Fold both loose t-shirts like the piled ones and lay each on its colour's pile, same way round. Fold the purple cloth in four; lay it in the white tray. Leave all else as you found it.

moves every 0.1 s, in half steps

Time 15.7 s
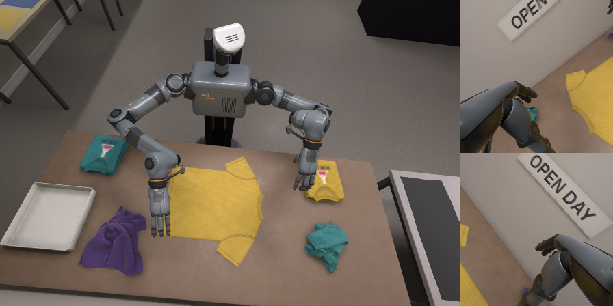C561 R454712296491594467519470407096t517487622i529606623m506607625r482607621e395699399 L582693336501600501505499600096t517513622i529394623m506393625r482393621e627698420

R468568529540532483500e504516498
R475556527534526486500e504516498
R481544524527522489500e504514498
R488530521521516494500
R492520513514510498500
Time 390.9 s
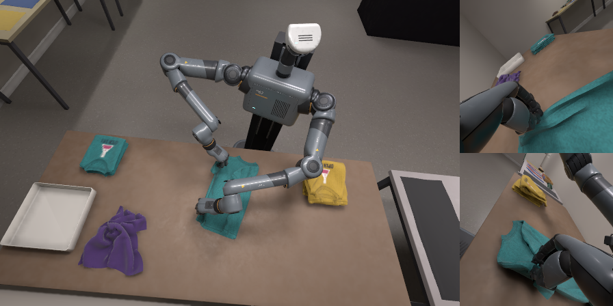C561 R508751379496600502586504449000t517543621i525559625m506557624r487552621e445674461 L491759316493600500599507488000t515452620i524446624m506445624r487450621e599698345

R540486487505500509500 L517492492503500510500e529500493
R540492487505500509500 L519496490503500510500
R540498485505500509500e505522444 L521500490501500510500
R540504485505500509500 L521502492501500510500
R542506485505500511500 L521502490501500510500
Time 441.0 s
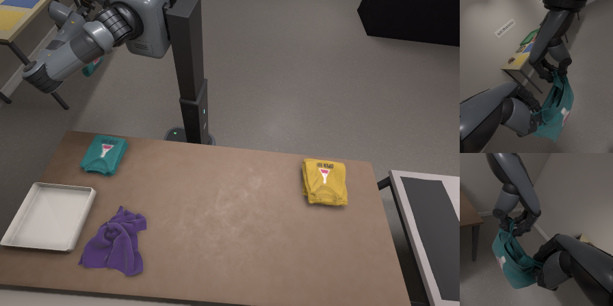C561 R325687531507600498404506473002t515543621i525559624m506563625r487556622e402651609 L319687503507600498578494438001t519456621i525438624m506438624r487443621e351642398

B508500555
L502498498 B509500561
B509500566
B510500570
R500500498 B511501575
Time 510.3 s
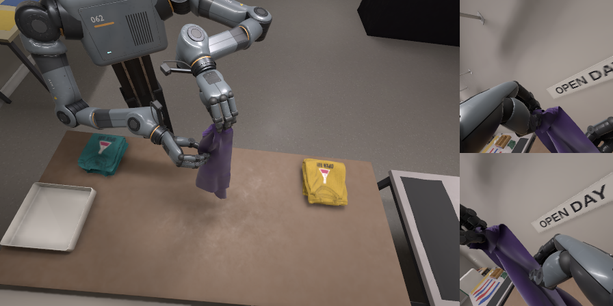C561 R492646331596526509510500400001t518539623i524557624m506556625r487552621e366668382 L503616334526585454458553574000t517455620i525442624m506442623r487446621e533611446

R488530499500500504500
R488528499500498504500
R488530499500498504500e480498500
R486530498e482500502
R486530498500500504500
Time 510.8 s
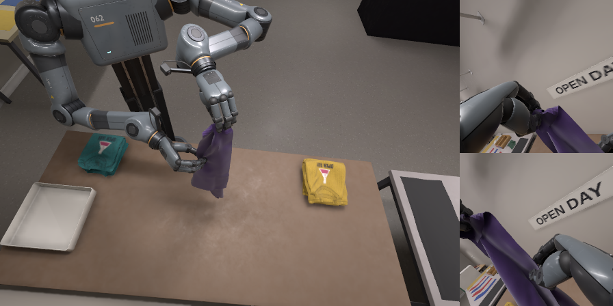C561 R489654331595529510510500401001t518539623i524557624m506556625r487552621e362668384 L503615334526585454458553574000t517455620i525441624m506442623r487446621e533610446

R488528499
R488528501500500504500
R488528501500498504500
R488528499
R490522499500500502500
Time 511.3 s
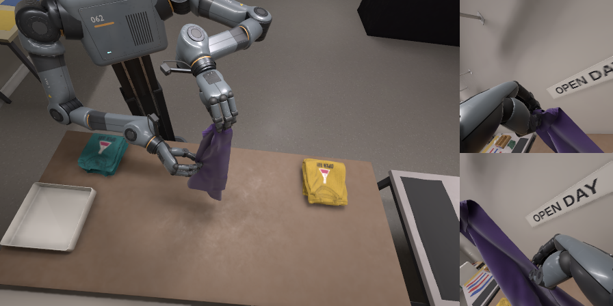C561 R485662330594532511511500401001t518539623i524558624m506556625r487552621e358668386 L503616334526585454458553574000t517455620i525442624m506442623r487446621e533611446

R492516499
R496508500500500502500
hold
hold
hold
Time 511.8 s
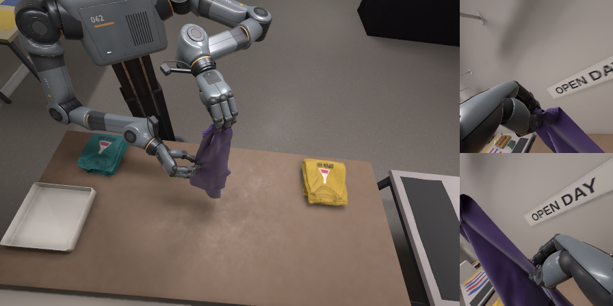C561 R484664330594533510511500401001t518539623i524557624m506556625r487552621e357669386 L503616334526585454458553574000t517455620i525442624m506442623r487446621e533611446

hold
hold
hold
hold
hold
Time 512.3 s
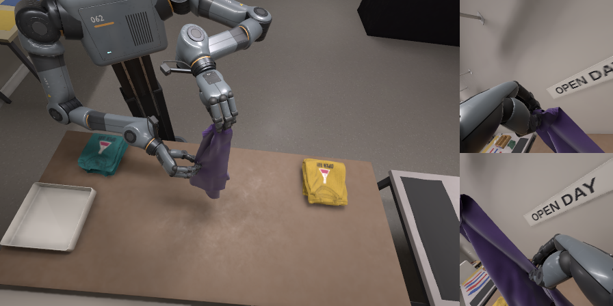C561 R484664330594533510511500401001t518539623i524557624m506556625r487552621e357669386 L503616334526585454458553574000t517455620i525442624m506442623r487446621e533611446

hold
hold
hold
hold
hold
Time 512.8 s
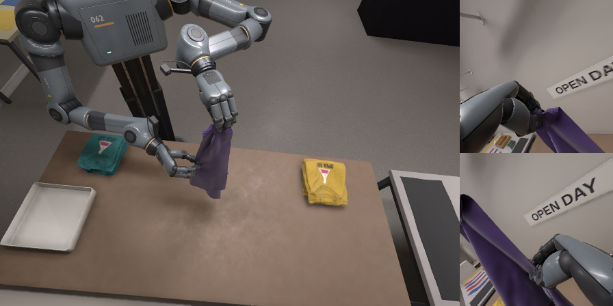C561 R484664330594533510511500401001t518539623i524557624m506556625r487552621e357669386 L503616334526585454458553574000t517455620i525442624m506442623r487446621e533611446

hold
hold
hold
hold
hold
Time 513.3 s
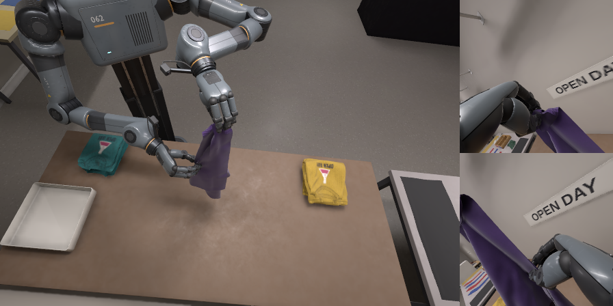C561 R484664330594533510511500401001t518539623i524557624m506556625r487552621e357669386 L503616334526585454458553574000t517455620i525442624m506442623r487446621e533611446

hold
hold
hold
R506502501500500498500
R512504501501500494500
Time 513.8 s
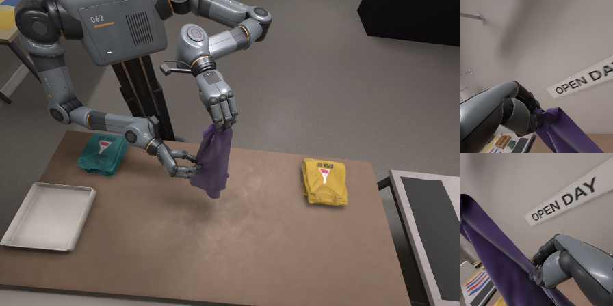C561 R485664330594532510511500401001t518539623i524557624m506556625r487552621e358669386 L503616334526585454458553574000t517455620i525442624m506442623r487446621e533611446

R518506502501502490500
R524506503501504488500
R526506503501504488500
R526508503501502488500
R524508501501502488500
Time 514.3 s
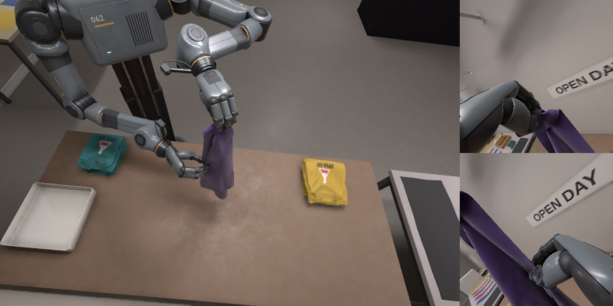C561 R491665331597523509509500400001t518539623i524557624m506556625r487552621e367672395 L503615334526585454458553574000t517455620i525442624m506442623r487446621e533610446

R526508501501504488500
R526508501501504488500
R526508503501502488500
R520506504501502490500e533498526
R514504504501502494500
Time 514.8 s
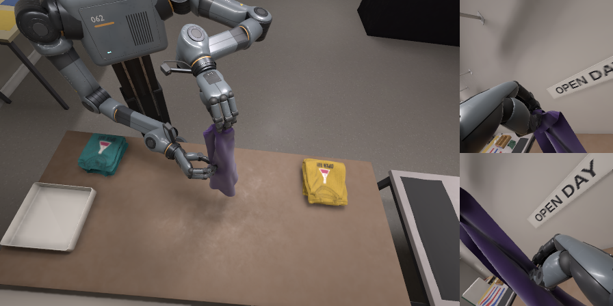C561 R498667331599512506506500400001t518539623i524557624m506556625r487552621e378673404 L503616334526585454458553574000t516455620i525442624m506442623r487446621e533610446

hold
hold
hold
hold
hold
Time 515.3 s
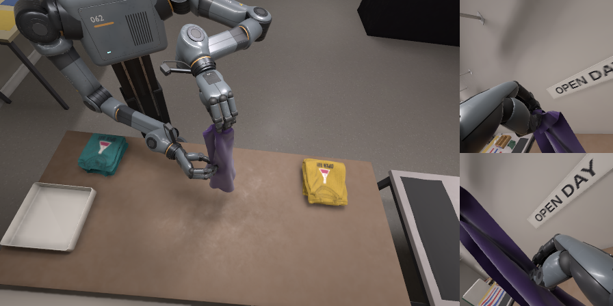C561 R498667331599511506506500400001t518539623i524557624m506556625r487552621e379672405 L503616334526585454458553574000t516455620i525442624m506442623r487446621e533610446

R502502500
hold
R500500500
hold
hold
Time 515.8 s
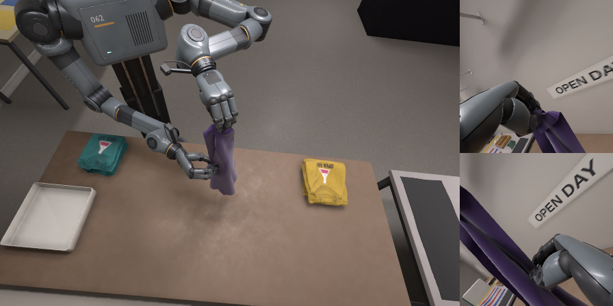C561 R499667331599511506506500400001t518539623i524557624m506556625r487552621e380672405 L503616334526585454458553574000t516455620i525442624m506442623r487446621e533610446

hold
hold
hold
hold
hold
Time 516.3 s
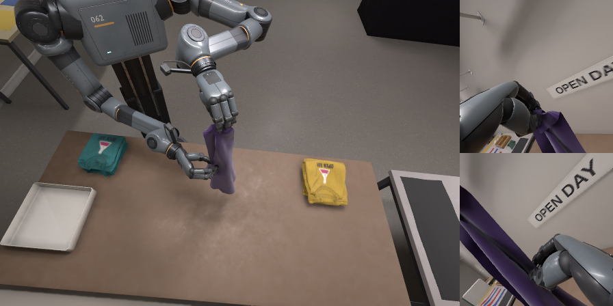C561 R499667331599511506506500400001t518539623i524557624m506556625r487552621e380672405 L503616334526585454458553574000t516455620i525442624m506442623r487446621e533610446

hold
hold
hold
hold
hold
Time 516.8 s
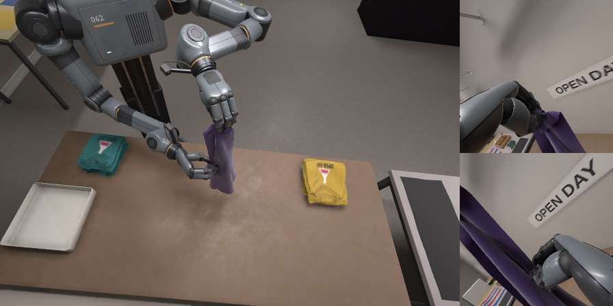C561 R499667331599511506506500400001t518539623i524557624m506556625r487552621e380672405 L503616334526585454458553574000t516455620i525442624m506442623r487446621e533610446

hold
hold
hold
hold
hold
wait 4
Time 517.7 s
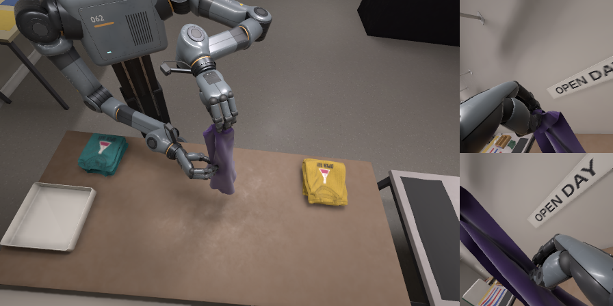C561 R499667331599511506506500400001t518539623i524557624m506556625r487552621e380672405 L503616334526585454458553574000t516455620i525442624m506442623r487446621e533610446

hold
hold
hold
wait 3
L498498500
Rt499501500m500500499r500501500
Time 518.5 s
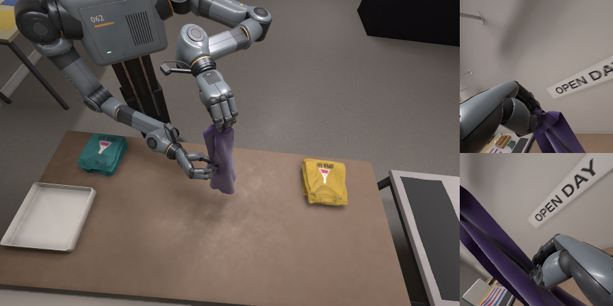C561 R499667331599511506506500400001t518539623i524557624m506556625r487552621e380672405 L503616334526585454458553574000t516455620i525442624m506442623r487446621e533610446

Rt499498500i500500499m500501500r500504500 L496498502
Rt499493500i500504500m500505500r499507499 L494498501
Rt500493501r499507499
R500498500500500498500r499506500 L494500501
L492500501
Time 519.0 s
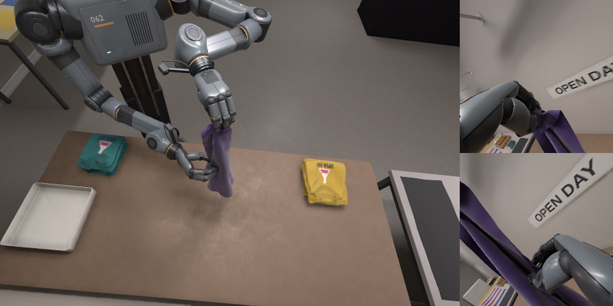C561 R499667331599511506506500400013t517532624i525561624m506561624r486560621e380672405 L502615334526585454458553574000t516455620i525441624m506442623r487446621e533611445

L492498501
Rr500501500 L492496501
L490494501
L490492501
L488492501
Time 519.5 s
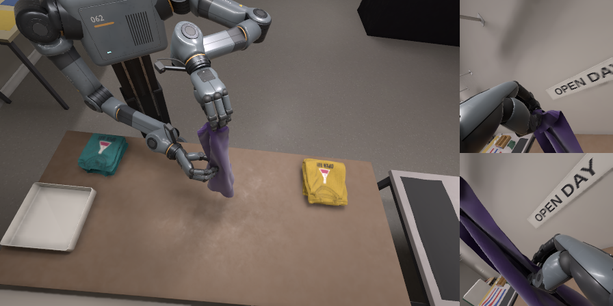C561 R499667331599510506506500400013t517532624i525561624m506561624r486562621e380672405 L499614334526585454458553574000t516455620i525441624m506442623r487446621e532611443

L488492501
L488492501
L488490501
L486490500
L484488500
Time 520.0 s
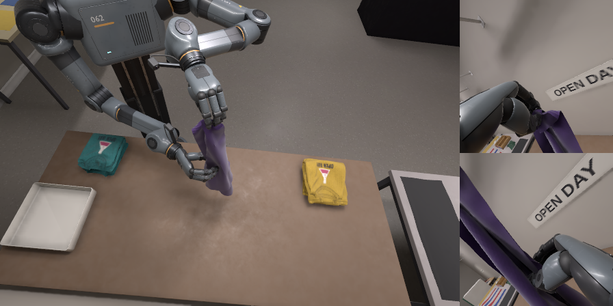C561 R499667331599510506506500400013t517532624i525561624m506561624r486562621e380672405 L496612334526585454458553574000t517455620i525441624m506442623r487446621e532610441

L486490500
L490492501
hold
hold
hold
